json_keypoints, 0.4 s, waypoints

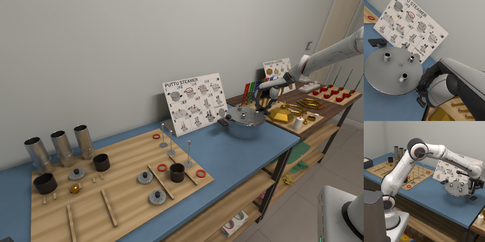R 484 -503 131, 0 1 -100, 97 -24 0, 16, tips 19 48 176, 34 84 178, 9 87 178, -14 57 88, -30 57 79. Base. Camera 383 532 571, 46 -73 -50, -84 -54 2
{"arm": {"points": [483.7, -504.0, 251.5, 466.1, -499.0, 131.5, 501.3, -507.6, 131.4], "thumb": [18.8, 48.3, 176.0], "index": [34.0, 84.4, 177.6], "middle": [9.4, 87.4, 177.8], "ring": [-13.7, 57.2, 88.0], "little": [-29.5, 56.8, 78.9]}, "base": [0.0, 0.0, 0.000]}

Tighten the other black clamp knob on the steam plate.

{"arm": {"points": [483.1, -502.6, 252.1, 474.6, -496.8, 132.1, 491.1, -508.9, 132.1], "thumb": [27.5, 83.3, 162.5], "index": [31.0, 69.4, 171.6], "middle": [8.2, 68.4, 168.8], "ring": [-14.2, 58.4, 81.7], "little": [-30.2, 58.5, 74.1]}}
